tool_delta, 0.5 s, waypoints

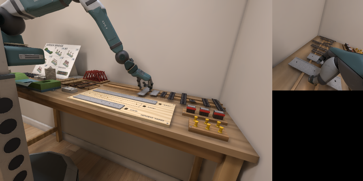R 74 191 752, 19 89 41, 92 -2 -39, 32, tips 15 14 125, 15 78 126, 6 44 74. Base. Camera 226, 2 27 96, 100 -8 0

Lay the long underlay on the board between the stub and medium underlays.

R495500515500501500501t500500500i500500500m500500500 B500500500
